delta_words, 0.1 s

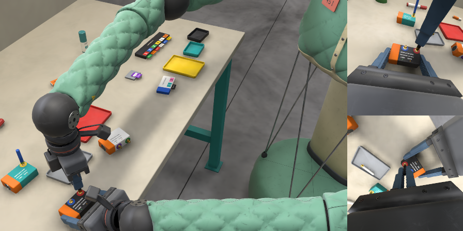R -227 693 546, 1 100 0, 54 -1 -84, 7. L -222 742 512, -75 44 49, 54 0 84, 74. Camera 761, 0 67 75, 100 0 0

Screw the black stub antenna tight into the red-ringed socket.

R right 0 cw 27 close 7 L right 0 tipaway 0 close 10
